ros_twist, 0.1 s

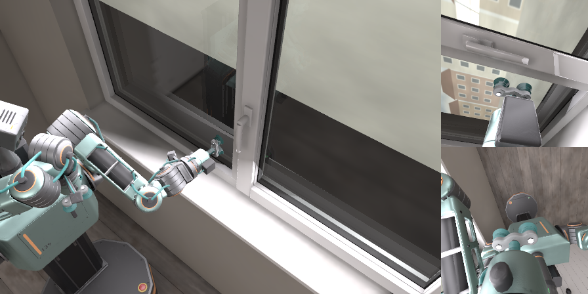R 314 46 1368, 0 0 -100, 0 -100 0, 40. L 444 445 1315, 12 99 1, 1 1 -100, 40. Camera 900 -110 2160, -41 50 -77, 77 63 0

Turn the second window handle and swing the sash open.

right_twist: {linear: {x: 0.000, y: 0.000, z: 0.000}, angular: {x: 0.00, y: 0.00, z: 0.00}}
right_gripper: {position: 0.040}
left_twist: {linear: {x: 0.009, y: 0.134, z: 0.017}, angular: {x: 0.00, y: 0.00, z: 0.00}}
left_gripper: {position: 0.040}
